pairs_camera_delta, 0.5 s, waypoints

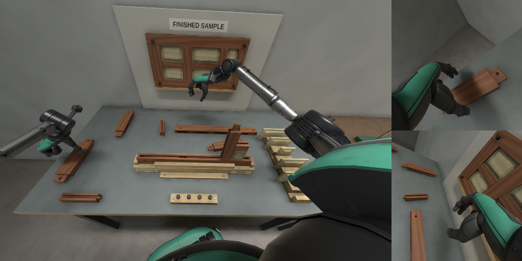R 6 -171 653, -19 61 77, -78 -57 25, 42, tips 15 18 125, 23 75 125, 6 75 125, -10 40 66, -22 39 60. L -555 90 571, -4 69 73, 100 3 3, 84, tips 15 3 125, 23 -96 125, 6 -96 125, -10 -40 66, -21 -39 60. Base. Head -24 41. Camera 1325, 4 -69 -72

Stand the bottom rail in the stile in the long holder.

R: position x=+0 y=+0 z=+0 grip=+1 thumb thumb_x=+0 thumb_y=+0 thumb_z=+0 index index_x=+0 index_y=+0 index_z=+0 middle middle_x=+0 middle_y=+0 middle_z=+0 ring ring_x=+0 ring_y=+0 ring_z=+0 little little_x=+0 little_y=+0 little_z=+0 | L: position x=-1 y=+32 z=+35 thumb thumb_x=+0 thumb_y=+0 thumb_z=+0 index index_x=+0 index_y=+0 index_z=+0 middle middle_x=+0 middle_y=+0 middle_z=+0 ring ring_x=+0 ring_y=+0 ring_z=+0 little little_x=+0 little_y=+0 little_z=+0 | base forward=+0 left=+0 turn_left=+0.0
